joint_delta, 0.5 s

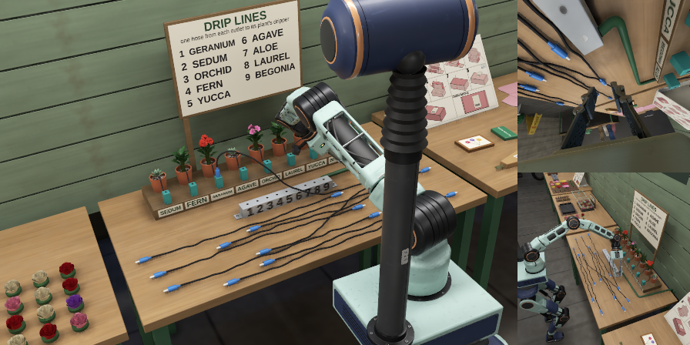R joints -13 62 -25 66 -23 65 -68, 629 -185 82, -12 -67 -73, 98 -19 1, 34. Torso joints 330. Base. Camera -688 583 984, 81 -28 -52, -37 -93 -8

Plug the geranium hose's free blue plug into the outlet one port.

R519539498485486470495500
